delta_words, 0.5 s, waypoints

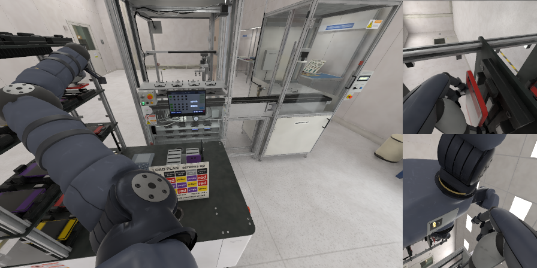R 226 289 -113, -64 15 75, -52 -80 -29, 70, tips 15 -12 123, 15 101 125, 6 43 74, -10 40 66, -21 39 60. L -614 166 637, -78 60 -16, 20 0 -98, 47, tips 15 -6 125, 14 -90 125, 7 -45 62, -10 -43 56, -22 -42 51. Base. Head 57 34. Camera 643, 0 57 82, 100 0 0

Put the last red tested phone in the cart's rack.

R right 0 close 1t500500501i500504498m500500499r500500499l500500500 L left 19 down 13 near 6 close 16t499476498i503526499m500501501r500501500l501500500 B500500500
